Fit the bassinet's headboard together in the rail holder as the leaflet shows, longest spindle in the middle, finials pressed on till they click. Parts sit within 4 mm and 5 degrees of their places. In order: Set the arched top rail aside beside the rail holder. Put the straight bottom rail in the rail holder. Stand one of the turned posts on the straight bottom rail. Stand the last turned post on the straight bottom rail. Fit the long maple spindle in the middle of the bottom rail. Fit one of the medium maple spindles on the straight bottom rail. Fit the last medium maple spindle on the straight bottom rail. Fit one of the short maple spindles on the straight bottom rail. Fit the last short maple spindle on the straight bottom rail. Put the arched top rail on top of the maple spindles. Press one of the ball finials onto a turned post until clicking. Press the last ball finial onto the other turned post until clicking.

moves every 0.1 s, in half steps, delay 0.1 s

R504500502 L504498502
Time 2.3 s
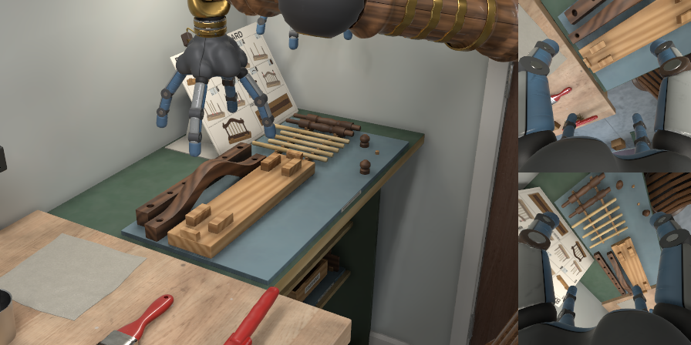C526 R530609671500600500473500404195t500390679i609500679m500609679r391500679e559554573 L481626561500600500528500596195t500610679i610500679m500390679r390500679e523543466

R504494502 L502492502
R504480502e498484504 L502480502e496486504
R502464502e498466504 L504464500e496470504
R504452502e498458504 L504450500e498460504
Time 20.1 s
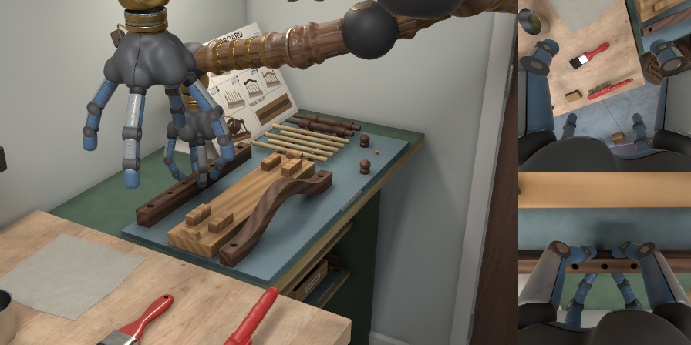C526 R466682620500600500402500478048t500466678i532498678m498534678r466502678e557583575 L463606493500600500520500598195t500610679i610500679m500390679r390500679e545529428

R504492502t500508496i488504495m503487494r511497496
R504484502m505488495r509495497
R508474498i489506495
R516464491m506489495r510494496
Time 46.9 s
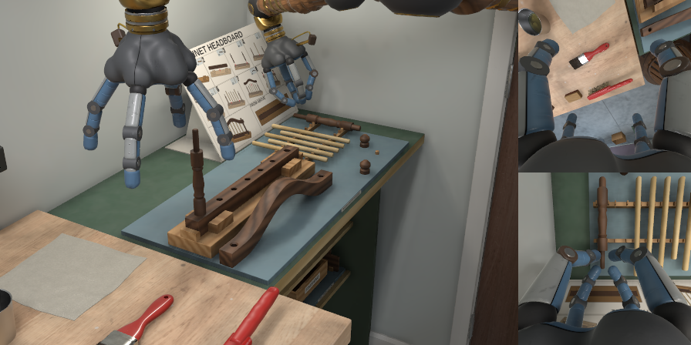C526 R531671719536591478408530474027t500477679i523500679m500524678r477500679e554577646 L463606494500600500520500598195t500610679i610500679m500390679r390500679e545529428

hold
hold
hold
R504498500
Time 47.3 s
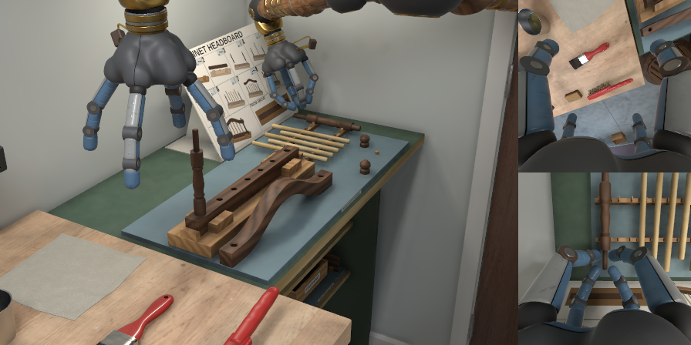C526 R532674720536591478408530473027t500477679i523500679m500524678r477500679e555579648 L463606494500600500520500598195t500610679i610500679m500390679r390500679e545529428

hold
hold
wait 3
R502512498
R504526498500502500500
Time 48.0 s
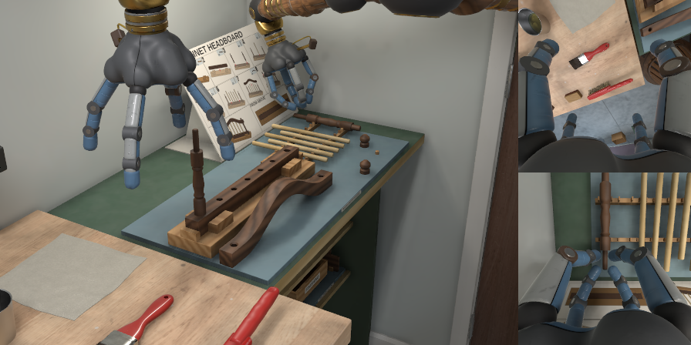C526 R532674720536591478408530473027t500477679i523500679m500524678r477500679e554579647 L463606494500600500520500598195t500610679i610500679m500390679r390500679e545529428

R504532498
R502532498
R504530498
R504522500
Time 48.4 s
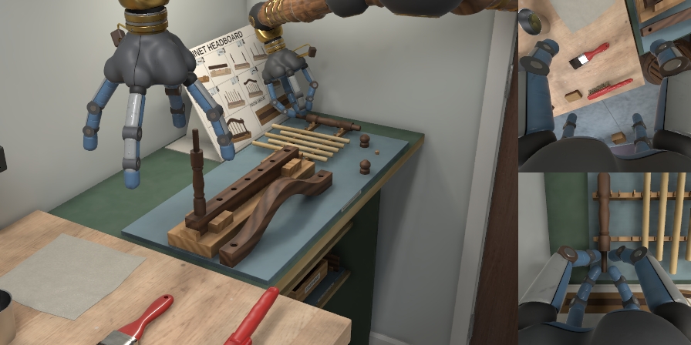C526 R532680719536591478408530474027t500477679i523500679m500524678r477500679e556582649 L463606494500600500520500598195t500610679i610500679m500390679r390500679e545529428

R504510500
hold
hold
hold
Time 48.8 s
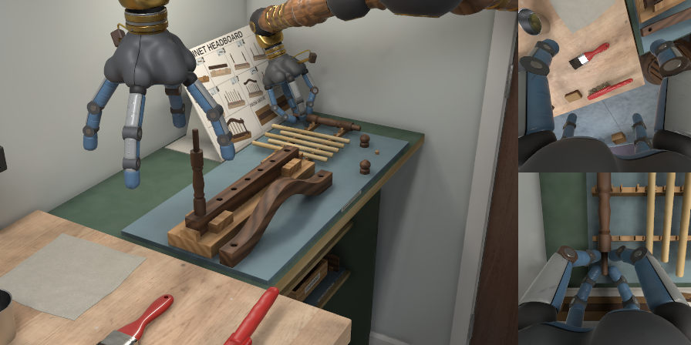C526 R532683719536591478408530474027t500477679i523500679m500524678r477500679e557584650 L463606494500600500520500598195t500610679i610500679m500390679r390500679e545529428

R502500500
Rt500504500i495500500m500496501r505500500
hold
Rt500505500i495500500m500496500r505500500
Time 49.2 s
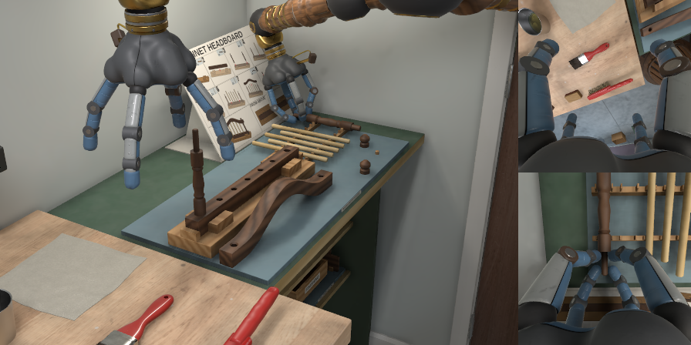C526 R532684719536591478408530474024t500478679i522500679m500522679r479500679e557584650 L463606494500600500520500598195t500610679i610500679m500390679r390500679e545529428

Rt500505501i494500500m500494500r506500500
Rt500499500i499500500m500494500r506500500
Rt500501499i497500499m500498499r502500499
Rt500503498i495499497m500497497r503501497
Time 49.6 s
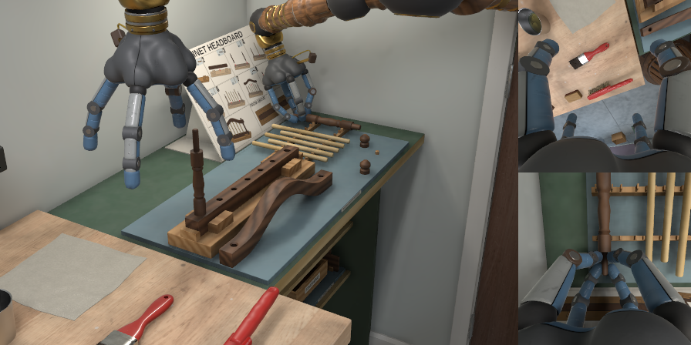C526 R532683719536591478408530474018t500481680i519500680m500518680r483499680e557584650 L463606494500600500520500598195t500610679i610500679m500390679r390500679e545529428

hold
R504490500i496499498
R504476498
R506462496i496498498
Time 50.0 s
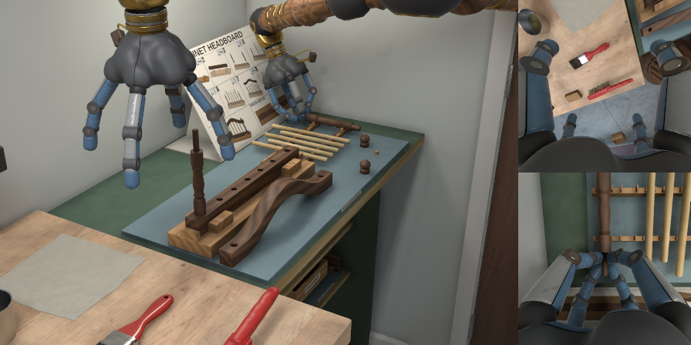C526 R532682719536591478408530474017t500482679i518501679m500518679r483499679e557584650 L463606494500600500520500598195t500610679i610500679m500390679r390500679e545529428

R510454495
R514446493
R521440489
R529434482m498498499
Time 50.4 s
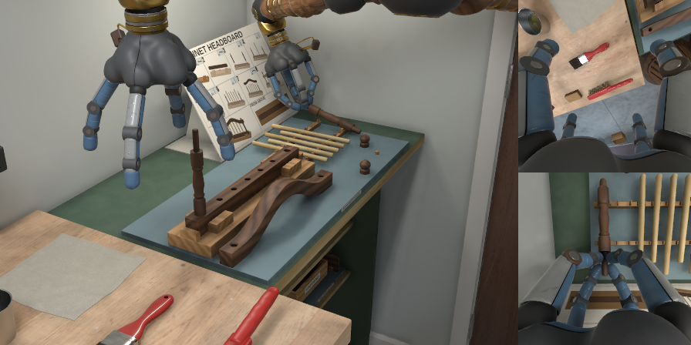C526 R534672718535591478408529474015t500483679i517500679m500518678r483500678e554578644 L463606494500600500520500598195t500610679i610500679m500390679r390500679e545529428

R537428478i498499499e482476457
R545426476i498500499m500498499e484476453
R553430471e486476453
R556438467
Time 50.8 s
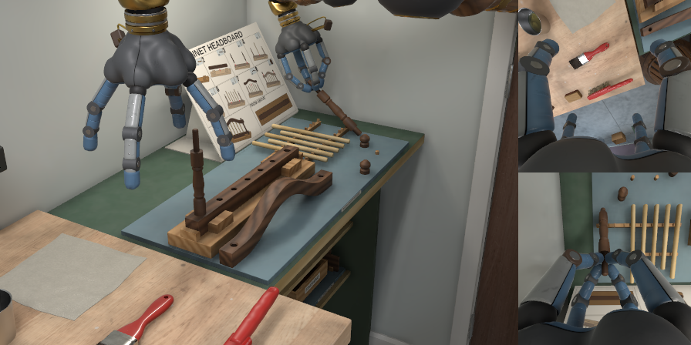C526 R542657713535591478408529474013t500484678i515499678m499517678r484500678e549572632 L463606494500600500520500598195t500610679i610500679m500390679r390500679e545529428

R558448465
R554460469r502500500
R547472474
R533484482
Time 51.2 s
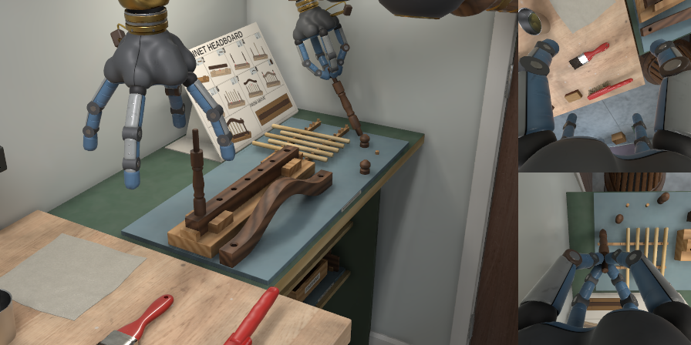C526 R553647706534591478408529474012t500484678i515500678m500516677r485500678e547566620 L463606493500600500520500598195t500610679i610500679m500390679r390500679e545529428

R518492493r501500499
hold
hold
hold
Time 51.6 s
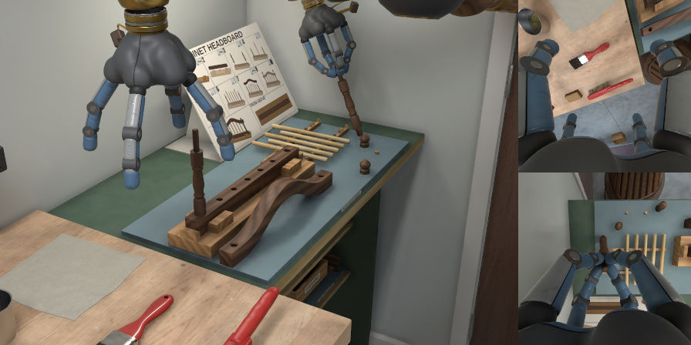C526 R556645704535591478408530474012t500484678i515500678m500516677r485500678e546566617 L463606493500600500520500598195t500610679i610500679m500390679r390500679e545529428

hold
hold
R502500500
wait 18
R504494502t500503499i496500498m500496499r504500498
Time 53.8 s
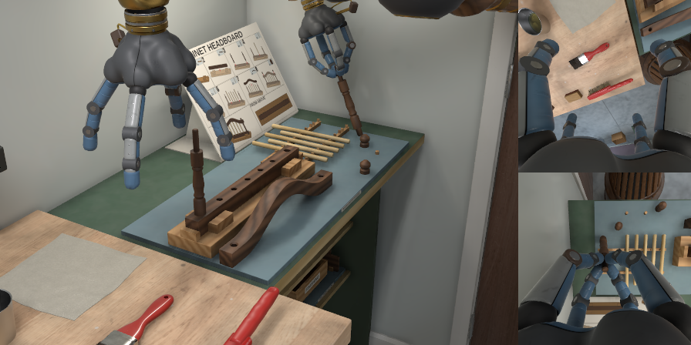C526 R556645704536591478408530474012t500484678i515500678m500516677r485500678e546566617 L463606493500600500520500598195t500610679i610500679m500390679r390500679e545529428

R502486500t500510494i484500491m500485492r516500491
R498474492500500502500t500518488i473501481m500473482r528500481
R493464480502500504500t500522485i467501475m500469476r533500475
R484456463504500506500
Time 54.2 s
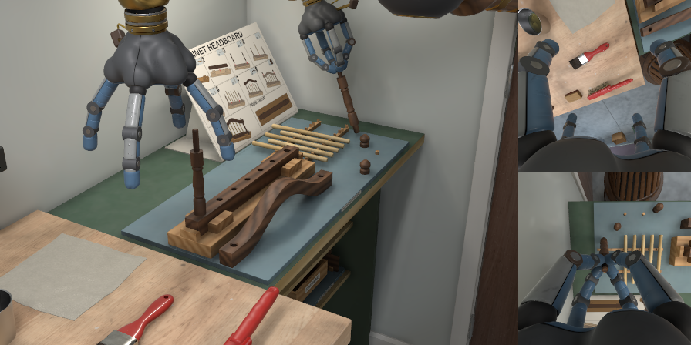C526 R556641702535591478408529474006t500487676i513499676m500513676r488500676e546564616 L463606494500600500520500598195t500610679i610500679m500390679r390500679e545529428

R475454445504500508500m500470477
R466456428507500510500
R462462418507500512500
R457466412507500512500
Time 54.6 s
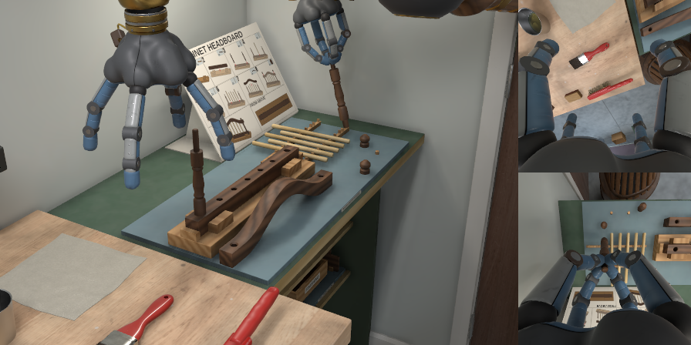C526 R549632689528594483406524476005t500488676i513499676m500512676r488500676e546557602 L463606493500600500520500598195t500610679i610500679m500390679r390500679e545529428

R457468412507500514500
R457470410507500514500
R457470410507500514500
R457470412507500514500
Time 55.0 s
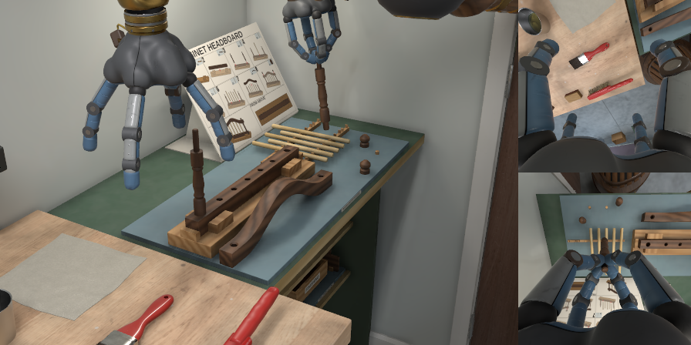C526 R538626669518598489404515477005t500488676i513499676m500512676r488500676e550551579 L463606493500600500520500598195t500610679i610500679m500390679r390500679e545529428

R457470412507500514500
R457472410509500514500e542496416
R457474412507500514500
R462484420507500512500
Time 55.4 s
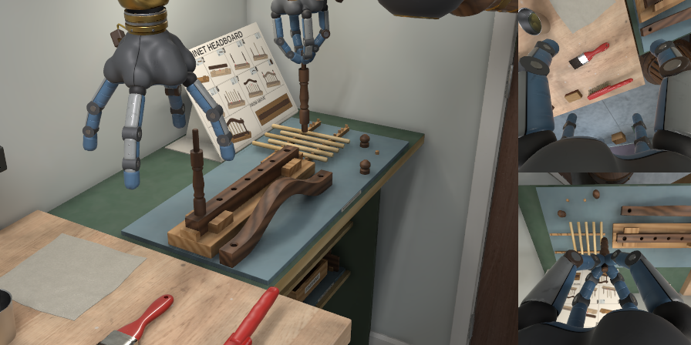C526 R528619650508600495403507477005t500488676i513499676m500512676r488500676e559548558 L463606493500600500520500598195t500610679i610500679m500390679r390500679e545529428

R466494430505500510500
R475504447504500508500
R484512465502500506500
R493514482500500504500
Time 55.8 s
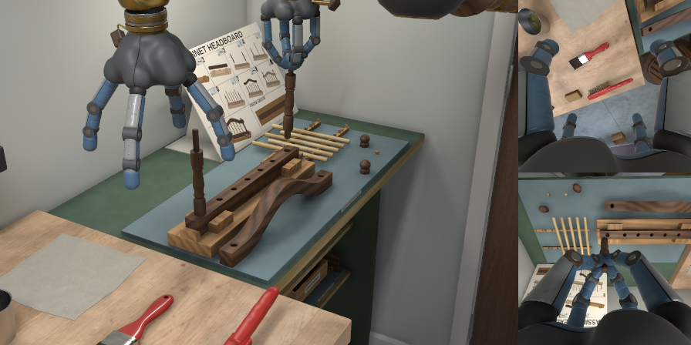C526 R521619636502600500403502478005t500488676i513499676m500512676r488500676e568548545 L463606493500600500520500598195t500610679i610500679m500390679r390500679e545529428

R498512494500500504500
hold
hold
hold
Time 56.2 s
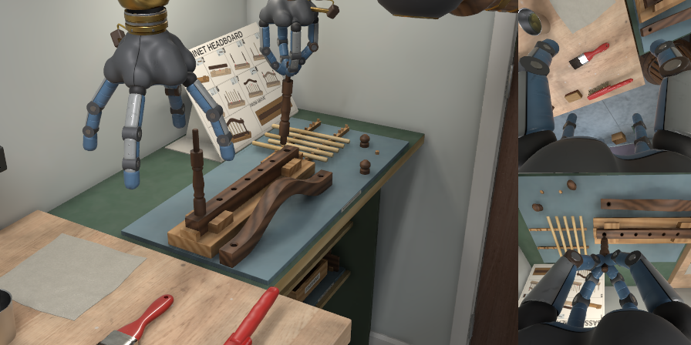C526 R519621634500600500402500478005t500488676i513499676m500512676r488500676e570549542 L463606494500600500520500598195t500610679i610500679m500390679r390500679e545529428

hold
R504500500
hold
R506504500
R508506500
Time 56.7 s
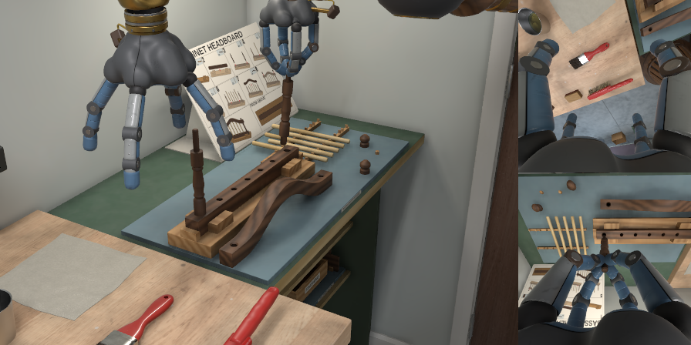C526 R520621633500600500402500478005t500488676i513499676m500512676r488500676e570549542 L463606493500600500520500598195t500610679i610500679m500390679r390500679e545529428

R510506499
R512508497
R510508497
R508506500
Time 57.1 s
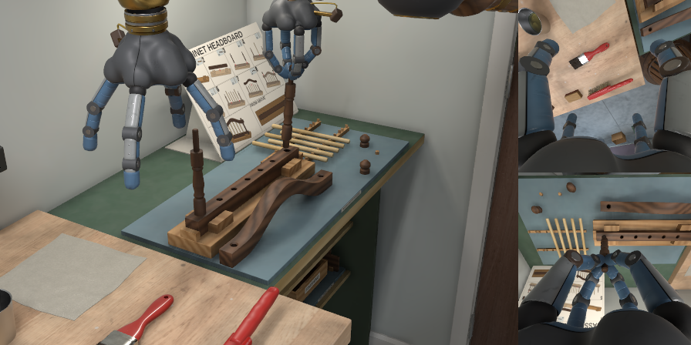C526 R521623633500600500403500478005t500488676i513499676m500512676r488500676e571550541 L463606493500600500520500598195t500610679i610500679m500390679r390500679e545529428

R508502502
R506502502
R504504502
R502508502
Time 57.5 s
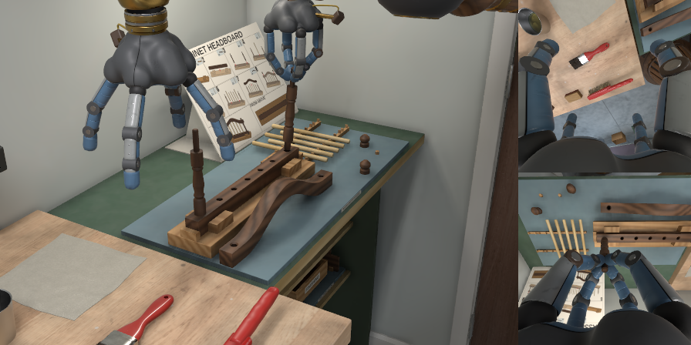C526 R522624632500600500403500478005t500488676i513499676m500512676r488500676e571551540 L463606493500600500520500598195t500610679i610500679m500390679r390500679e545529428

R502510502
R500514504
R496518508
R491522511
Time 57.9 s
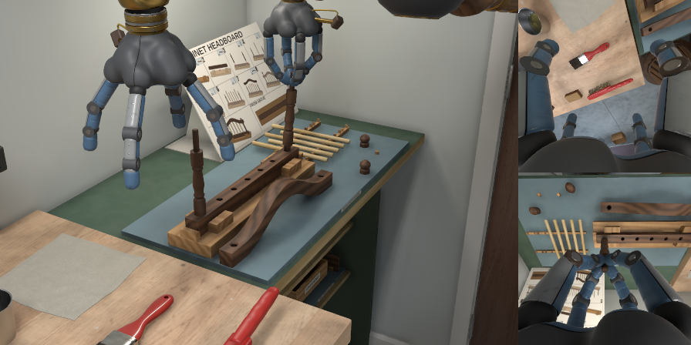C526 R521627633500600500403500478005t500488676i513499676m500512676r488500676e571552541 L463606493500600500520500598195t500610679i610500679m500390679r390500679e545529428

R489520511
R490516509
R496508506
R502504504
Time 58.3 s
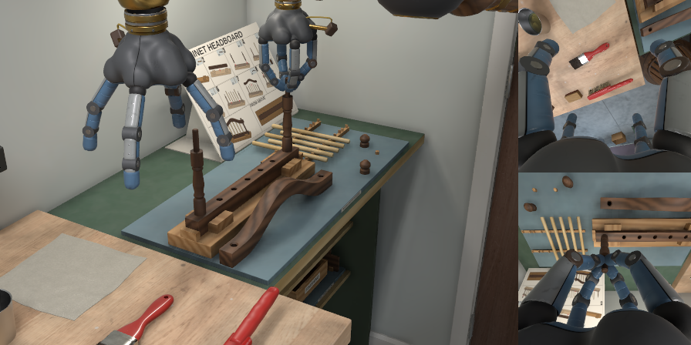C526 R519631634500600500402500478005t500488676i512500676m500512676r488500676e569554543 L463606493500600500520500598195t500610679i610500679m500390679r390500679e545529428

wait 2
Rt500515490i475500483m500477484r526500482
Rt500505497i491500495m500492495r509500495
Rt500499500i501500500m500501500r499500500
Rt500499500i501500500m500501500r499500500
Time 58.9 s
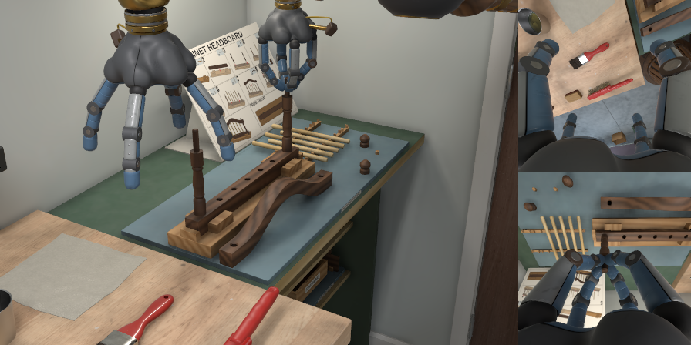C526 R519631635500600500402500478007t500487676i513500676m500513676r487500677e569554543 L463606493500600500520500598195t500610679i610500679m500390679r390500679e545529428

Rt500498500i501500500m500501500r499500500
Rt500498500i502500500m500502500r498500500
Rt500495500i505500500m500505500r494500500
Rt500493501i508500501m500507501r492500501
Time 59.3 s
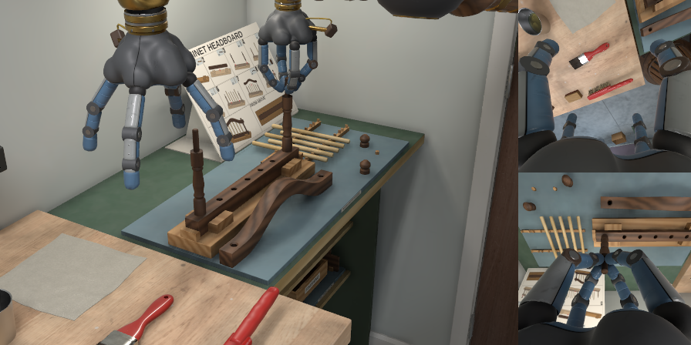C526 R519632635500600500402500478012t500484676i515500677m500516676r485500677e569555543 L463606493500600500520500598195t500610679i610500679m500390679r390500679e545529428

Rt500494502m500506502
Rt500496502i505500502m500504502
Rm500503501r498500501
R502494502m500502501
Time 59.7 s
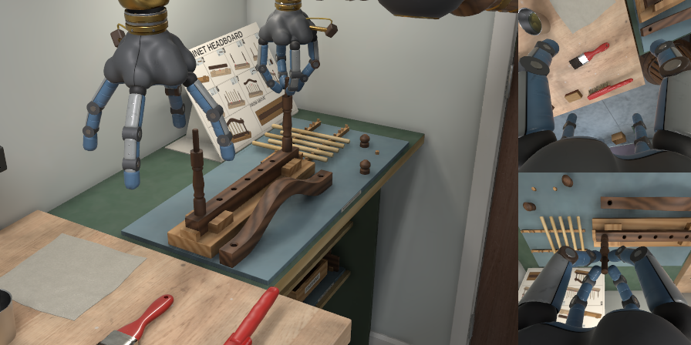C526 R519632635500600500403500478025t500477678i523500678m500522678r477500678e569555543 L463606493500600500520500598195t500610679i610500679m500390679r390500679e545529428

R502486502t500499500
R504470502
R504456504
R503450510500500498500
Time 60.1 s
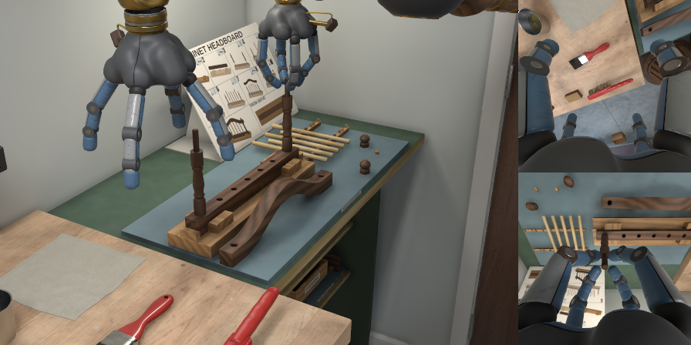C526 R519627635500600500403500478028t500476679i523500679m500524679r477500679e569553543 L463606493500600500520500598195t500610679i610500679m500390679r390500679e545529428

R503452520498500496500e481484525
R500468538496500496500
R499492554496500494500
R500520570496500492500
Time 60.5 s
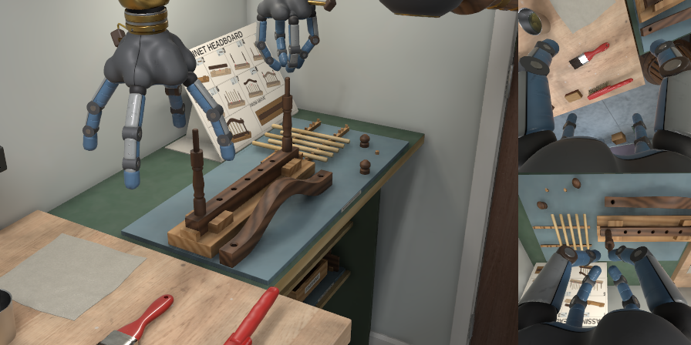C526 R519619640502600499403502478028t500476679i523500679m500524679r477500679e566548547 L463606493500600500520500598195t500610679i610500679m500390679r390500679e545528428

R498540576494500492500
R498554580494500492500
R500562582496500492500
R500566582495500490500
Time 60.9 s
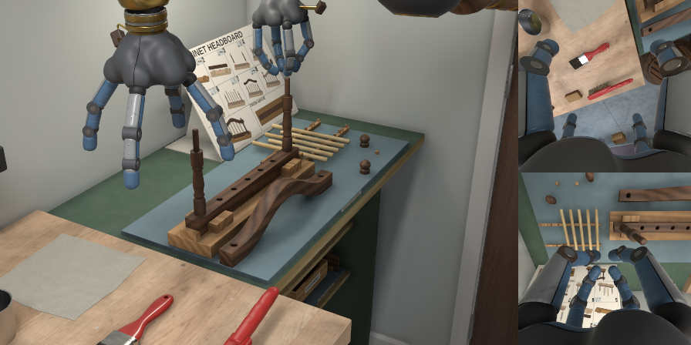C526 R518629657509599494403508477028t500476679i523500679m500524679r477500679e556552564 L463606494500600500520500598195t500610679i610500679m500390679r390500679e545528428

R500564582494500492500
R500564582494500492500
R498564582496500492500
R498566582496500492500
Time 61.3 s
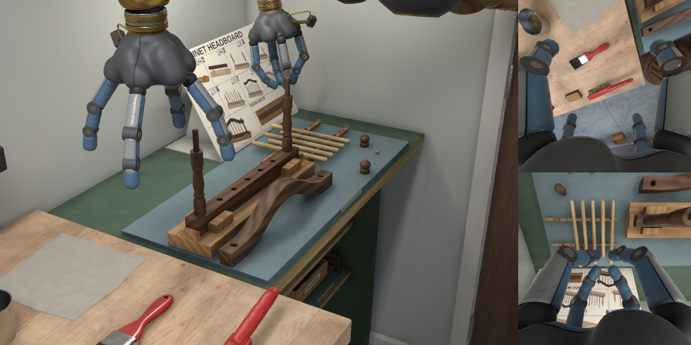C526 R517643674517598489404514477028t500476679i523500679m500524679r477500679e549559585 L463606493500600500520500598195t500610679i610500679m500390679r390500679e545528428

R498566582496500494500
R500568580496500494500
R500568576496500494500
R499568566496500494500e511550598
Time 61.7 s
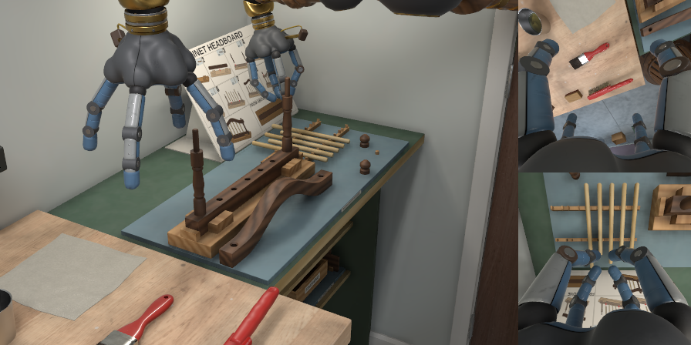C526 R517658692524596485405520476028t500476679i523500679m500524679r477500679e547568608 L463606493500600500520500598195t500610679i610500679m500390679r390500679e545528428

R501568554498500496500
R500558538
R499544524500500502500
R501532512
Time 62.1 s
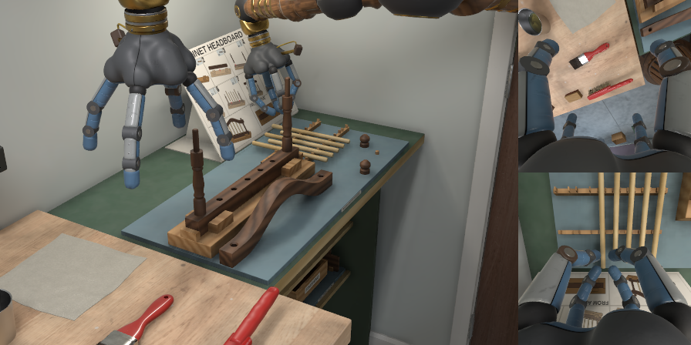C526 R516672702528595483406523475028t500476679i523500679m500524679r477500679e549577626 L463606494500600500520500598195t500610679i610500679m500390679r390500679e545529428

R502518504500500500500
R502506502
hold
hold
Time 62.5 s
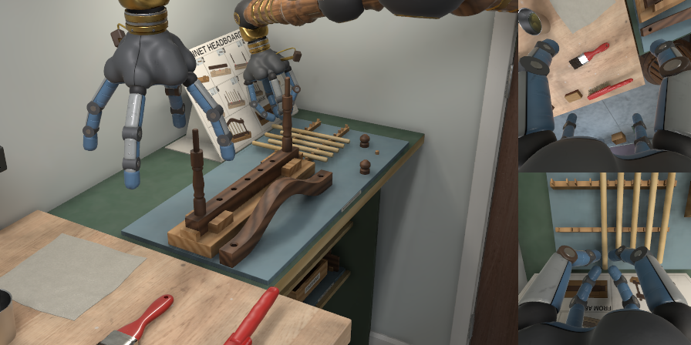C526 R516675703528594483406523475028t500476679i523500679m500524679r477500679e550580630 L463606493500600500520500598195t500610679i610500679m500390679r390500679e545529428

hold
hold
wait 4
R502512500502498504500
R502524498502496506500
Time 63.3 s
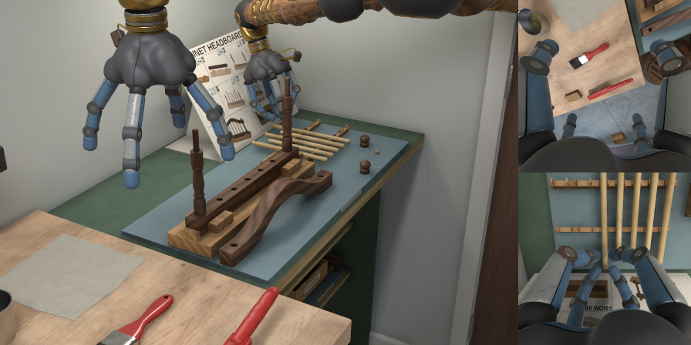C526 R516676703528595483406523475028t500476679i523500679m500524679r477500679e550580630 L463606494500600500520500598195t500610679i610500679m500390679r390500679e545529428

R502532498502498506500
R502532500
R504528500
R502520500
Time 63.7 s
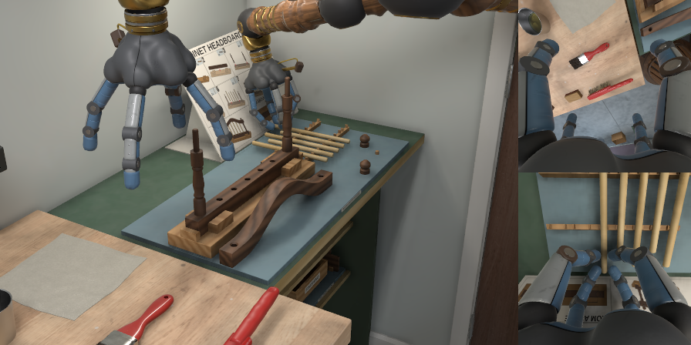C526 R516683703525596485406521474028t500476679i523500679m500524679r477500679e551583628 L463606493500600500520500598195t500610679i610500679m500390679r390500679e545529428

R502510502
hold
hold
hold
Rt500502500i498500500m500497500r502500500
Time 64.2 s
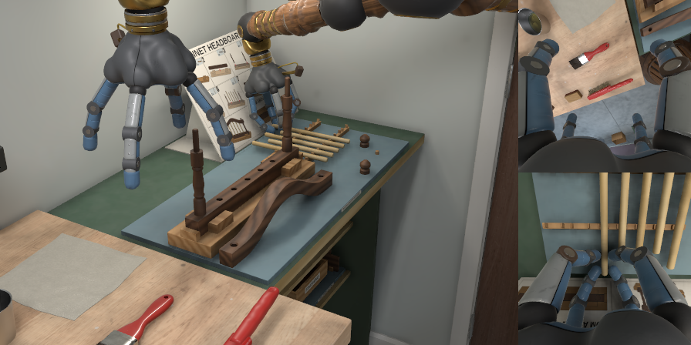C526 R516685703525596485406520474028t500476679i523500679m500524679r477500679e551584629 L463606493500600500520500598195t500610679i610500679m500390679r390500679e545529428

Rt500504500i495500500m500495500r505500500
Rt500504500m500495500
Rt500504500i495500500m500494500r505500500
Rt500501500i498500499m500498499r502500499
Rt500501499i497500498m500496498r503500498
